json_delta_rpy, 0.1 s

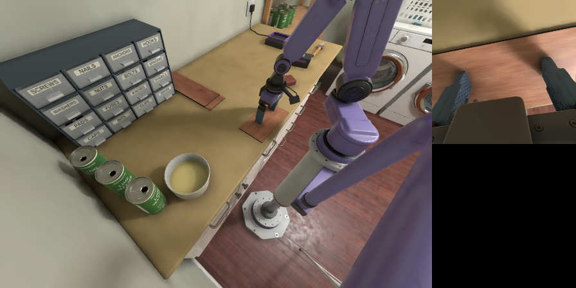R 278 8 17, 0 0 -100, 12 -99 0, 94. Camera 35 493 501, 44 -38 -82, -65 -76 0

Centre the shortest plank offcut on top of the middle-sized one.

{"arm": {"position": {"x": -0.7, "y": 8.4, "z": 0.0}, "rotation": {"roll": 0.0, "pitch": 0.0, "yaw": 2.0}}}
